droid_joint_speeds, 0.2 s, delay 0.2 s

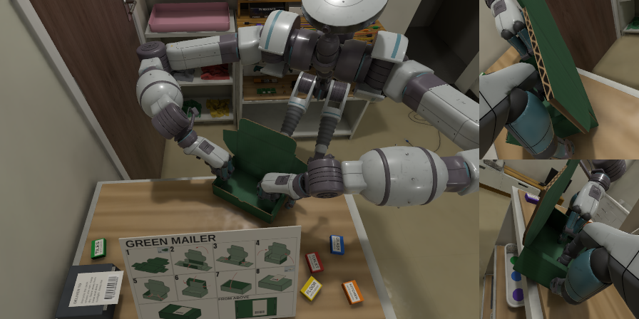R joints 110 66 -67 115 115 -61 -41, 642 -186 54, 2 17 -99, 12 98 17, 0, tips 24 48 151, 30 71 154, 9 56 80. L joints 140 43 -103 113 112 -49 -27, 645 6 36, -1 1 -100, -3 100 1, 45, tips 21 -13 153, 22 -103 155, 8 -54 93. Torso joints 240. Base. Camera 1091 73 818, -56 -24 -79, -40 91 1

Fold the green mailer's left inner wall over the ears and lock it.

[0.00, 0.01, 0.00, 0.00, 0.01, 0.00, -0.01, 1.00, 0.006, 0.000, 0.004, 0.000, 0.000, 0.000, 0.000, -0.001, -0.006, 0.00, 0.00, 0.00, 0.00, 0.00, 0.00, 0.01, 0.60, 0.000, 0.000, 0.000, 0.000, 0.000, 0.000, 0.000, 0.000, 0.000, 0.000, 0.000, 0.000, 0.00]
